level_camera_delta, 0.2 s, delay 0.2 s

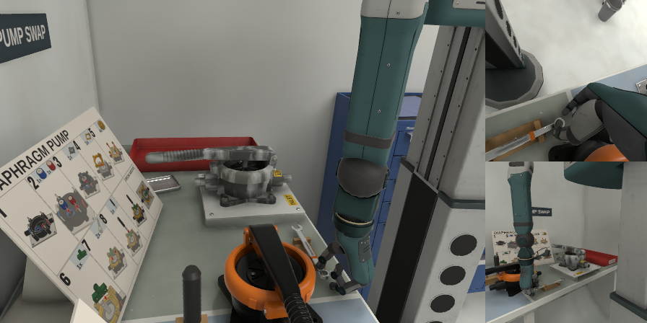R 186 453 526, -40 80 45, 53 60 -60, 15, tips 15 25 124, 15 67 125, 7 43 75. Base. Camera 478, 2 39 92, 100 -4 0

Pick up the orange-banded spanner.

R490500512500500500503t500500500i499507501m500500500 B500500500
